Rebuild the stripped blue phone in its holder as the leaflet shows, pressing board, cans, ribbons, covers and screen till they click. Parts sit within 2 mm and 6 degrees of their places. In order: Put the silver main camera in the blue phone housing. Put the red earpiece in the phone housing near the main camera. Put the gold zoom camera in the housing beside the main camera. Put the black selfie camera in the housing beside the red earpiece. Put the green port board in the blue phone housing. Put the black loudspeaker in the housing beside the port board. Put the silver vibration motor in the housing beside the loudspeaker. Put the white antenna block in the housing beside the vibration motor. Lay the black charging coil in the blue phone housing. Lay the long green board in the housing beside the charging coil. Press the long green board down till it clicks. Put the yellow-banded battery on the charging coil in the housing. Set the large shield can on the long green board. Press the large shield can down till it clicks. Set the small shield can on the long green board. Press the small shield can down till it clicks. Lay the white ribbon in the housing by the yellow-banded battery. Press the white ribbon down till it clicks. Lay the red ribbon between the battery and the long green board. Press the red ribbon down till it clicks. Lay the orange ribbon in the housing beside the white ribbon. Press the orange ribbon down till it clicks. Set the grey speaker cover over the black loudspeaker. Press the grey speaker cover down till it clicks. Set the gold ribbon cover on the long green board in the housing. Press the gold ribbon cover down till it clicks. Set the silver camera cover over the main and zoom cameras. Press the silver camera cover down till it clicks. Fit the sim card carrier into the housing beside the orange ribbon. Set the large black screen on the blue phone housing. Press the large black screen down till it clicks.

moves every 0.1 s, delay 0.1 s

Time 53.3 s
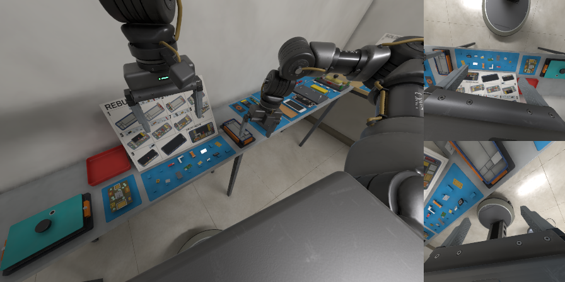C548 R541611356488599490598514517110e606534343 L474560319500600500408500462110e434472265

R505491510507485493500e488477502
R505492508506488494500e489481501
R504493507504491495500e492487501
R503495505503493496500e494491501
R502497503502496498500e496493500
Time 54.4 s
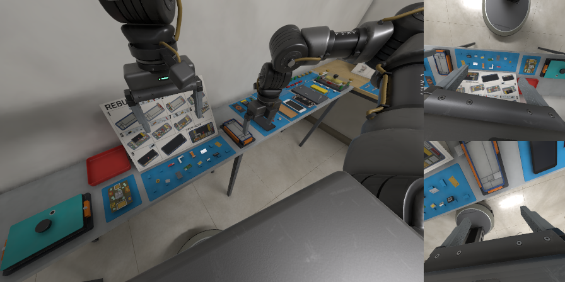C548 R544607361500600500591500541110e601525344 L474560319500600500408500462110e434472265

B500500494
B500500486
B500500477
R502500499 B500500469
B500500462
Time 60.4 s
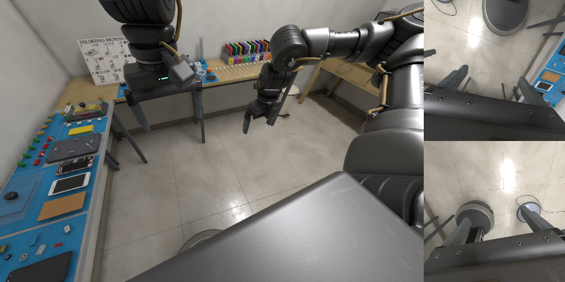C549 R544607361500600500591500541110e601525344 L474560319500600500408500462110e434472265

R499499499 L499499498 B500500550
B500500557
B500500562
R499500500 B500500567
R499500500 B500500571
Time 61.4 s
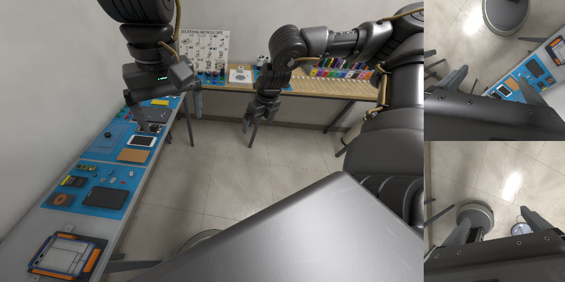C549 R544607361500600500591500541110e600525344 L474560319500600500408500462110e433472265

L499500499 B500500588
B500500590
R499499500 B500500590
B500500590
B500500588
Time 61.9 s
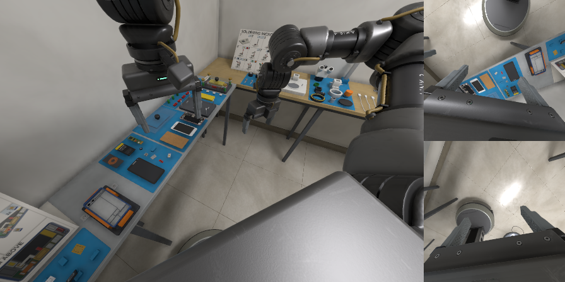C549 R544607362500600500591500541110e604525341 L474560319500600500408500462110e434472267

R500500499 B500500586
B500500584
B500500580
B500500577
B500500573
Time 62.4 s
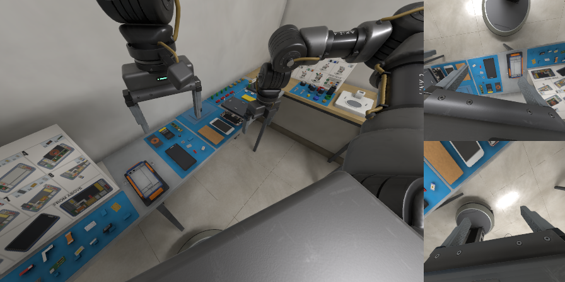C548 R543607361500600500591500541110e603525341 L474560319500600500408500462110e434472267

B500500567
L501500500 B500500563
R501499500 B500500556
B500500550
R501500499 B500500544
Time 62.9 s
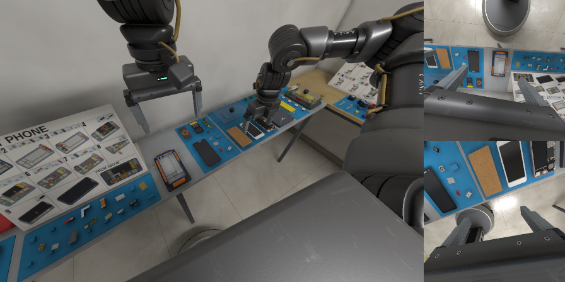C548 R544607362500600500591500541110e600525344 L474560319500600500408500462110e433472265

R501500499 B500500537
B500500530
L501499500 B500500522
R501500500 B500500515
R502500500 L502500500 B500500507
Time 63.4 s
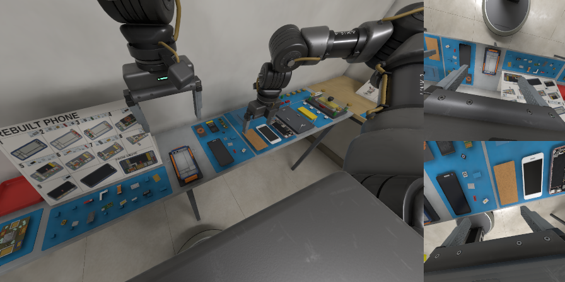C548 R544607361500600500591500541110e601525344 L474560319500600500408500462110e434472265

hold
hold
hold
hold
R497500501500495500460e496494500 L496500499500496500460
R493500503500489500460e491488501 L492500497500490500460
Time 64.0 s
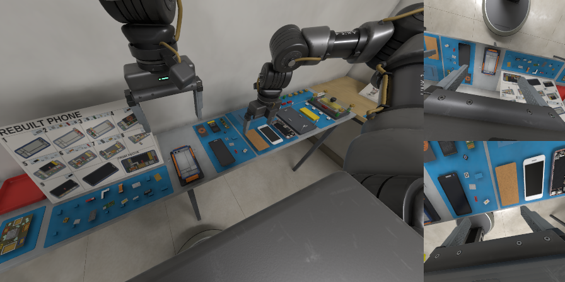C548 R544607361500600500591500541110e601525344 L474560319500600500408500461110e433472265

R486501507500480500460e482482503 L485500494500480500460
R480504510500471500460e476484506 L478500491500472500460
R476511513500463500460 L472500490500464500460
R474519514500459500460 L469502489500460500460
R473529515500457500460 L469506489500459500464
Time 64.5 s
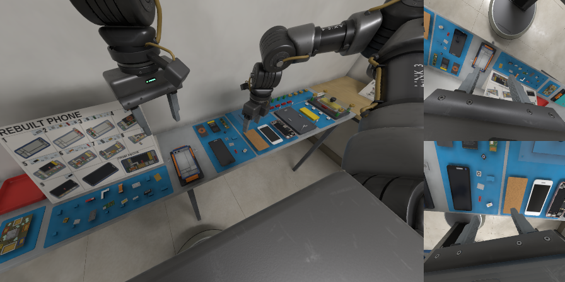C548 R538609365500600500570500572063e592520347 L467560316500600500427500431054e426472264

R473536515501456500472 L469512488500458500500
R473539514500457500500 L469519488500459500500
R473539514500458500500 L469525488500458500500e469510502
R475537514500460501500e471526514 L469528488500458500500e470511503
R478533512501464501500e477528512 L469529488500458500500e470512503
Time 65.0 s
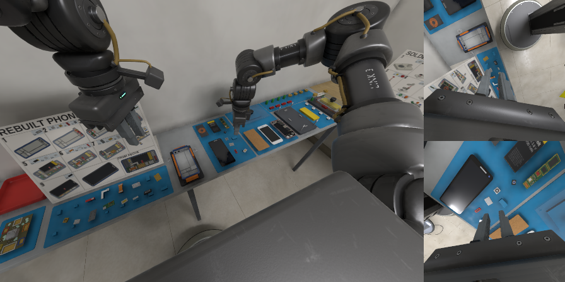C548 R523627373501600500497501600021e573530357 L450568310500600500496500400018e406476264

R484524508501473501500e484522508 L469529488500458500500e470514503
R489516505500482500500 L469529488500458500500
R494507503500491500500 L469529488500458500500
L468529487500458500500
L469529488500458500500e474517500
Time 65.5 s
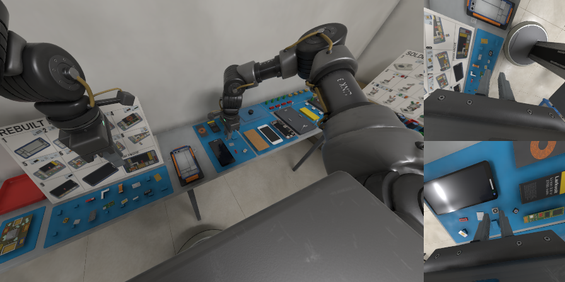C548 R517637377500600500463500593021e567537359 L434583305500600500563500422018e391484266

L470529489500459501500e476516499
L470529488500459501500e476517500
L469529488500459500500e469524499
L468529488500458500500e465530499
L469529489500459500500e463536498
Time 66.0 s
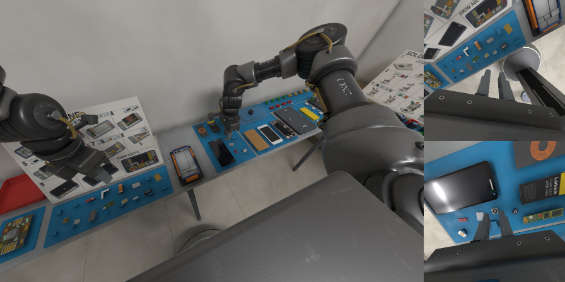C548 R517637377500600500463500593021e567537359 L419597300500600500598500481018e376495265

L471527489500461500500e466535496
L475525490500465500500
L481518492500474500500
L488511495500484501500e488514496
L494505498500492501500
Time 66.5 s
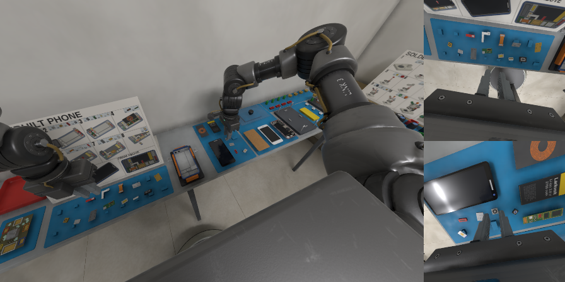C548 R517637377500600500463500593021e567537359 L407609295501600500593500537018e364508263

hold
hold
L501499500500500500500
hold
hold
hold
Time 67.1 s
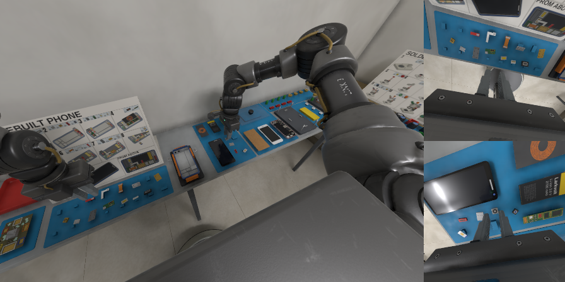C548 R517636377500600500463500593021e567537359 L406609295500600500591500541018e364508263

R500502500
R499505501
R499508501
R499510500
R500510499
R500509499
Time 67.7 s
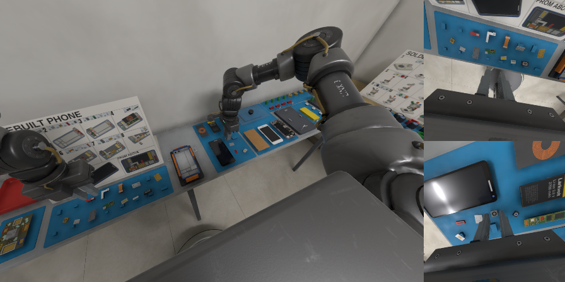C548 R517640377500600500463500593021e566539360 L406609295500600500591500541018e364508263

R500507500
R500506500
hold
hold
hold
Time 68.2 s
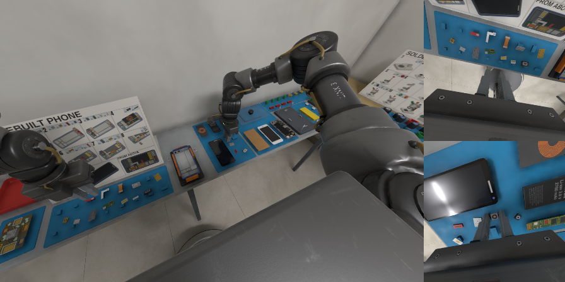C548 R517643377500600500463500593021e566541360 L406609295500600500591500541018e364508263

R500499500500500500492
hold
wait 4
R498494499
R495487498
R483479493500499501500
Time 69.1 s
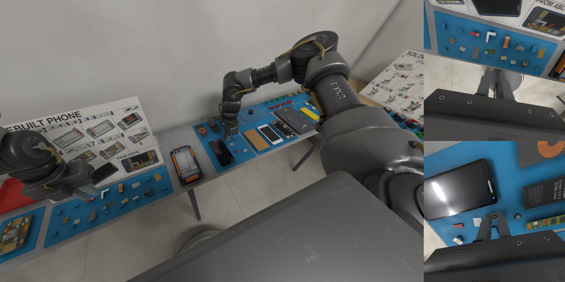C548 R517642377500600500463500593015e566540360 L406609295500600500591500541018e364508263

R470476487
R453482481500499500500
R441491476500499499500
R435498473500498499500e440500498 L499501500
R435500473e439500494
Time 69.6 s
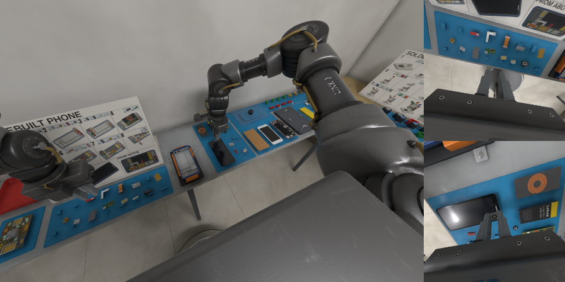C548 R497633369500600500462500592015e547536360 L406609295500600500591500541018e364508263

R434500473500498501500e438502490
R436500473e439503486
R437499474e441505483
R443500477500499500500
R458500483
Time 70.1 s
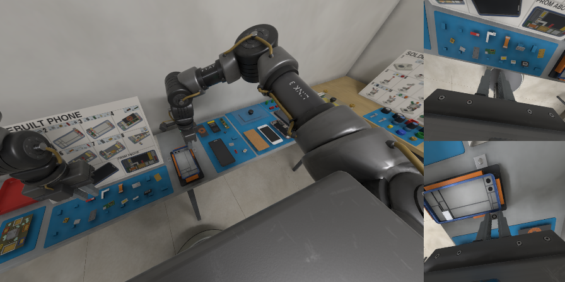C548 R465634357500600500460500592015e518538354 L406610295500600500591500541018e364508263

R473500489
R488499495
R496500498 L501499500
hold
hold
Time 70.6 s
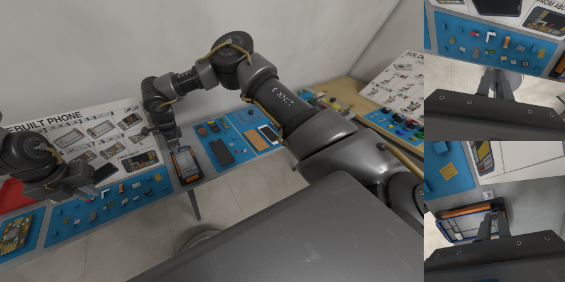C548 R455634353500600500459500591015e511539351 L406610295500600500591500541018e364508263

hold
R500501500
R500502500
R500504500
R500506500
R500505500
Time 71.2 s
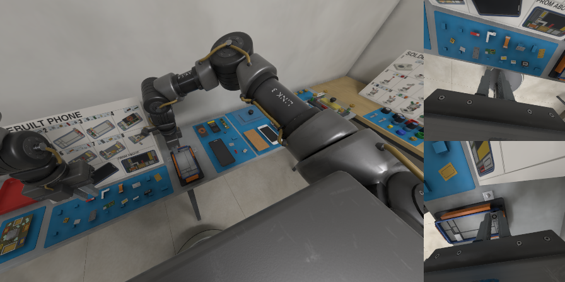C548 R455635353500600500459500591015e511540351 L406610295500600500591500541018e364508263

R500503500
R500502500
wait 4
R500501500
R499500500
R499499500
hold
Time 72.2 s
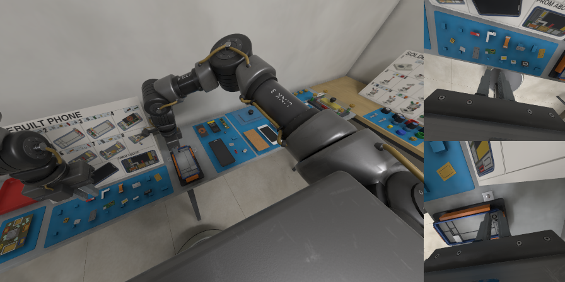C548 R455635353500600500459500591015e510540351 L406610295500600500591500541018e364508263

hold
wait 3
R500500501
hold
R501500500501500500505
hold
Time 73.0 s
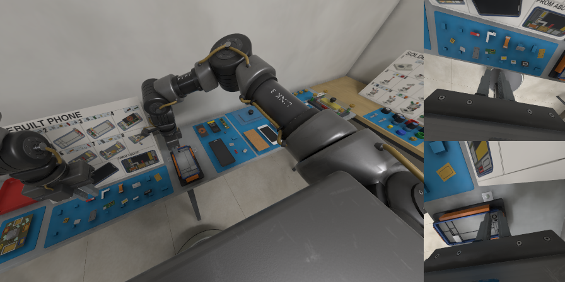C548 R455635353500600500459500591015e510540351 L406610295500600500591500541018e364508263

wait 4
R500500500
hold
hold
R500500500
hold
hold
R501496500
R504493500500500500508
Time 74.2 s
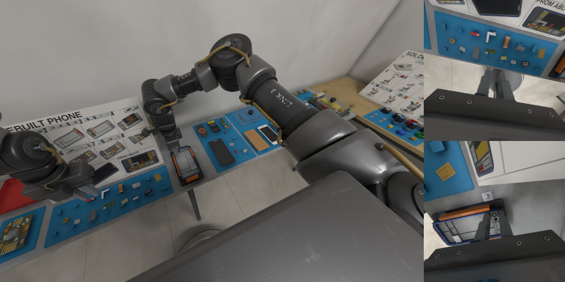C548 R455635353500600501459499591020e510540351 L406610295500600500591500541018e364508263

R515493501
R529497502500501500500
R546499505500502500500
R557500505499503500500
R564500505499503500500
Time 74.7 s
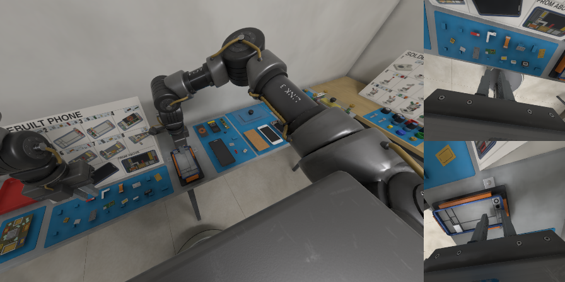C548 R468633354500600501461499592028e526537356 L406610295500600500591500541018e364508263

R566500505500503500500
R567500505500503500500e563494509
R567501505500503500500
R567504505499504500500
R567509505
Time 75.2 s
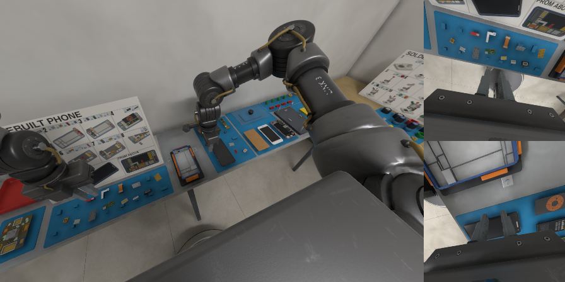C548 R500633356499600501466499594028e557535360 L406609295500600500591500541018e364508263

R563515504499503499500
R556517504500503499500
R540514503
R526509502
R512504501
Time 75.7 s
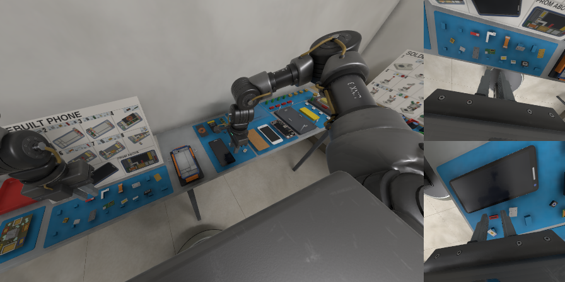C548 R526640358500600500470500595028e580541357 L406609295500600500591500541018e363508263

hold
R500500500
hold
hold
R500501500e498497500
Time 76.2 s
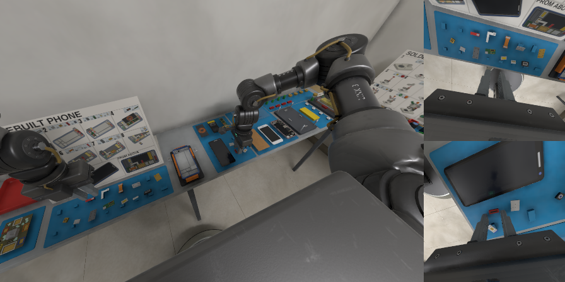C548 R528641358500600500470500595028e581541357 L406609295500600500591500541018e364508263

R500502500
R499504500
R499504500
R500504500
R500503500
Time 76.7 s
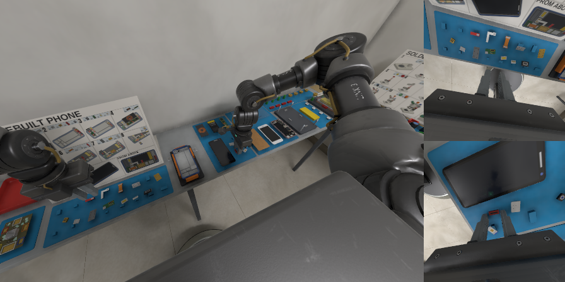C548 R528642358500600500470500595028e580541357 L406609295500600500591500541018e364508263

hold
hold
hold
R500500500500500500492
hold
